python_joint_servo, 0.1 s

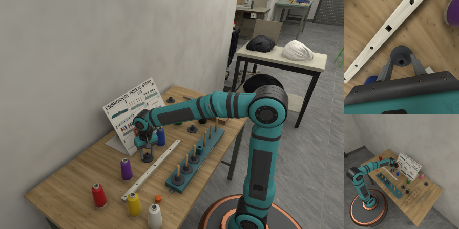R joints -2 1 117 0 62 38, 629 16 29, 0 0 -100, 59 81 0, 48. Base. Camera 127 733 883, 37 -74 -57, -89 -45 1
arm.servo_j([-0.029, 0.026, 2.035, -0.003, 1.078, 0.661])
arm.gripper.move(0.048)
base.move(0.000, 0.000, 0.000)

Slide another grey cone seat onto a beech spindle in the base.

arm.servo_j([-0.028, 0.026, 2.035, -0.003, 1.079, 0.660])
arm.gripper.move(0.008)
